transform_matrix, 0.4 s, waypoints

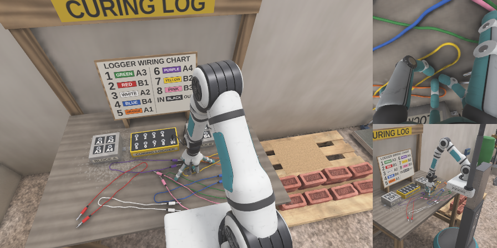R 460 61 0, 0 0 -100, 96 27 0, 16, tips 0 -15 133, 112 -37 129, 9 13 133, -9 13 132, -112 -36 130. Base. Camera 19 174 896, 63 -12 -76, -18 -98 0
matrix: -0.271 0.963 -0.002 0.460 0.963 0.271 -0.003 0.061 -0.003 -0.002 -1.000 0.000; gripper: 0.016; thumb: 0.000 -0.015 0.133; index: 0.112 -0.037 0.129; middle: 0.009 0.013 0.133; ring: -0.009 0.013 0.132; little: -0.112 -0.036 0.130
base: 0.000 0.000 0.000

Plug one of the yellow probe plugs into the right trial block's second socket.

matrix: -0.271 0.963 -0.002 0.460 0.963 0.271 -0.003 0.061 -0.003 -0.003 -1.000 -0.001; gripper: 0.001; thumb: 0.000 -0.007 0.133; index: 0.113 -0.037 0.129; middle: 0.005 0.007 0.133; ring: -0.005 0.007 0.133
